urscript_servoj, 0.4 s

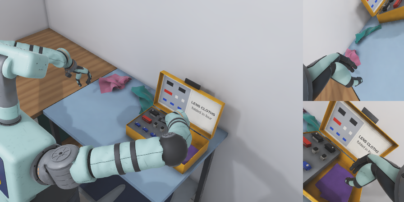R joints 105 73 -114 97 82 -34 73, 596 -277 930, 0 15 -99, 100 0 0, 22, tips 12 22 104, 18 57 105, 3 57 105. L joints 74 80 -76 102 83 -47 49, 561 302 904, -1 -3 -100, -97 25 1, 26, tips 13 -20 104, 18 -59 105, 3 -58 106. Torso joints 226. Base. Camera -219 -754 1910, 60 47 -65, 65 -76 6
servoj([1.8343, 1.2790, -1.9900, 1.7005, 1.4249, -0.5927, 1.2693]) # right
rq_move(184) # right
set_thumb([0.012, 0.022, 0.104]) # right
set_index([0.018, 0.057, 0.105]) # right
set_middle([0.003, 0.057, 0.105]) # right
servoj([1.2834, 1.3935, -1.3286, 1.7836, 1.4434, -0.8255, 0.8529]) # left
rq_move(173) # left
set_thumb([0.013, -0.020, 0.104]) # left
set_index([0.018, -0.059, 0.105]) # left
set_middle([0.003, -0.058, 0.106]) # left
set_torso([0.226])
set_base([0.000, 0.000, 0.0000])

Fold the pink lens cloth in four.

servoj([1.8327, 1.4303, -1.9661, 1.9247, 1.3378, -0.5440, 1.3987]) # right
rq_move(183) # right
set_thumb([0.013, 0.021, 0.104]) # right
set_middle([0.004, 0.058, 0.105]) # right
servoj([1.3147, 1.2878, -1.3357, 1.6960, 1.3368, -0.9399, 1.1014]) # left
set_thumb([0.012, -0.020, 0.105]) # left
set_index([0.018, -0.058, 0.106]) # left
